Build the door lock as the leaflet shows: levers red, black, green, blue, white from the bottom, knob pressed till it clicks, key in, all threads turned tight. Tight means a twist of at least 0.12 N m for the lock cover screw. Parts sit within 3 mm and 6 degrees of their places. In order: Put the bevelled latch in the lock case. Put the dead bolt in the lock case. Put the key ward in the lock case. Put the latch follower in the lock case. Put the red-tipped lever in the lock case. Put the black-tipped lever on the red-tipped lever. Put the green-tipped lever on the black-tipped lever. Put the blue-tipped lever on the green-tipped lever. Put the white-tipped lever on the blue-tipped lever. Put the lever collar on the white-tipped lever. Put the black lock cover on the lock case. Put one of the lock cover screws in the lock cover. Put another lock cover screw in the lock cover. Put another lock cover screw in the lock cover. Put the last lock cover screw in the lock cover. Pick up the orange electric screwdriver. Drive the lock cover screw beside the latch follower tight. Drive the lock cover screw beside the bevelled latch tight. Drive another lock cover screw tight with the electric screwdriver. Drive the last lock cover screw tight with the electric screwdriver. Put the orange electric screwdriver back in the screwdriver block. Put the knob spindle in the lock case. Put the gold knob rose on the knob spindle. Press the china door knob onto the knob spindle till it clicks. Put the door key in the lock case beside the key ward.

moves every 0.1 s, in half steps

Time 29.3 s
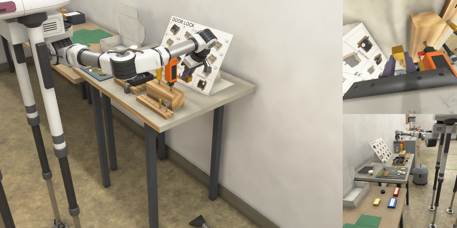C531 R517672625464588532434500425026e459631559

R447470581500414500500e542438579
R443490590500402503500e540426595
R440494593500400500500e534424603
R439498592500400500500e530452602
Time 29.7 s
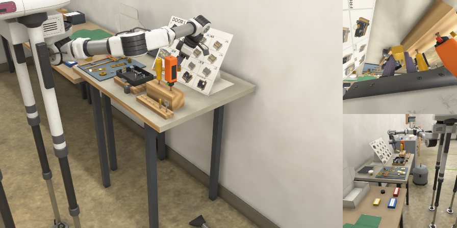C531 R504669644452588501498500400026e467617578

R438500589500402500500e522458601
R434500581502402501500e515466591
R429498571502402501500
R420498560502402501500
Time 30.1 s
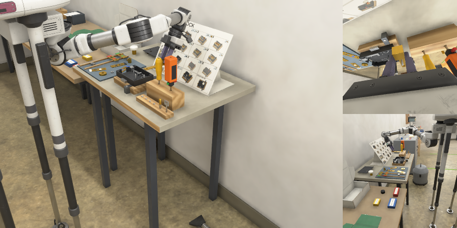C531 R490669661463588469564500423026e471610597

R413496549500402500500
R404498539500400500500
R399498532502400501500
R395498530502402501500
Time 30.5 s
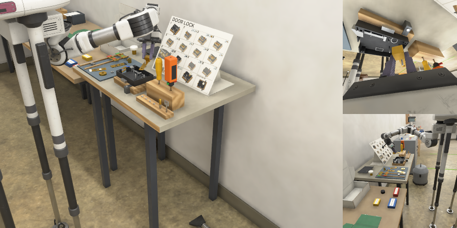C531 R470669669493588453599500486026e471607606

R395498530500404500500
R394504532499404502500
R400514531500408503500
R423532524500430503500
